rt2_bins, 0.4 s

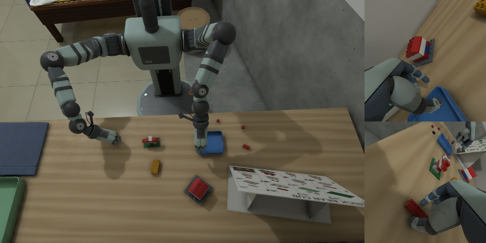R 517 -205 13, 0 5 -100, 17 98 5, 16, tips 12 19 104, 13 59 106, 5 36 62, -8 34 56. L 581 194 63, 5 1 -100, -100 0 -5, 21, tips 12 -15 104, 13 -62 105, 5 -36 62, -8 -34 55. Base. Camera 911 158 1037, -42 -3 -91, 2 100 -4

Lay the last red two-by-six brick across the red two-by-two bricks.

0 127 127 128 128 128 128 220 128 132 127 128 124 127 128 128 127 127 128 127 128 128 128 128 128 128 188 128 128 128 128 128 128 128 128 128 128 128 128 128 128 128
